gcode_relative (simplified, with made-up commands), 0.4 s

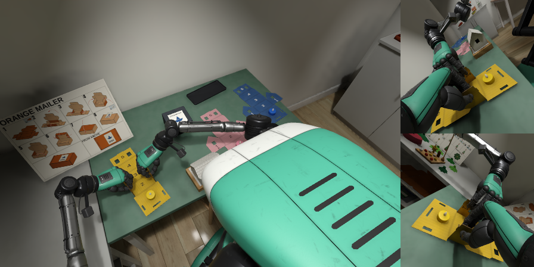R 511 28 72, 2 22 -97, 21 95 22, 4, tips 15 31 124, 21 51 124, 4 50 124, -13 49 122, -28 51 110. L 530 117 74, -7 -22 -97, 20 95 -23, 0, tips 16 -40 124, 20 -52 125, 4 -52 124, -12 -51 122, -28 -51 110. Base. Camera 91 170 861, 40 -44 -80, -75 -66 -2

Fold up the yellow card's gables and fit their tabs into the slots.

T1 G91 G1 X-3.0 Y-0.1 Z2.3 A-2.6 B-11.2 C-6.9 S0.0
T1 M100 (thumb) 0.4 5.5 -2.0
T1 M100 (index) 0.2 -4.3 -1.3
T1 M100 (middle) 0.0 -3.7 -1.2
T1 M100 (ring) 0.8 -2.7 -1.7
T1 M100 (little) -0.1 -1.2 -0.4
T2 G91 G1 X9.4 Y-3.4 Z2.0 A-2.7 B-11.3 C-6.8 S0.0
T2 M100 (index) 0.0 1.1 -0.4
T2 M100 (middle) 0.0 1.1 -0.5
T2 M100 (ring) 0.2 1.1 -0.8
T2 M100 (little) 0.6 0.9 -0.8
